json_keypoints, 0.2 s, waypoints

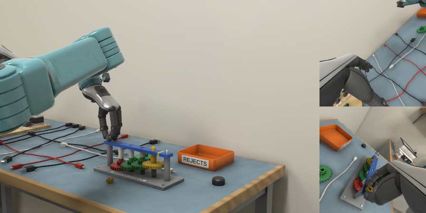R 532 -45 97, 1 0 -100, -17 -99 0, 11, tips 15 32 124, 24 59 126, 6 58 126. L 460 292 205, 0 0 -100, -100 0 0, 96, tips 15 12 123, 21 -106 124, 4 -106 125. Base. Camera -269 -860 375, 77 61 -17, 62 -78 -1
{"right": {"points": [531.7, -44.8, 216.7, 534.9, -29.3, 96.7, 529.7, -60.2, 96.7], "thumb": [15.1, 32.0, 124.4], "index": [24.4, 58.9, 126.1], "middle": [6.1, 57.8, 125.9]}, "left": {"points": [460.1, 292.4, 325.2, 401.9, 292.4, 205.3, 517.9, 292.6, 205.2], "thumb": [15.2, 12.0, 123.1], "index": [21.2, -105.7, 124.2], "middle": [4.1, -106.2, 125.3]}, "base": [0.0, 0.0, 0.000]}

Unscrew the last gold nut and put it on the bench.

{"right": {"points": [531.7, -44.8, 217.7, 534.1, -30.8, 97.7, 530.6, -58.6, 97.7], "thumb": [15.1, 34.0, 123.4], "index": [23.4, 56.0, 125.1], "middle": [6.1, 55.8, 124.9]}, "left": {"points": [459.7, 292.3, 325.8, 401.6, 292.1, 205.9, 517.6, 292.3, 205.8]}, "base": [0.1, 0.0, 0.000]}
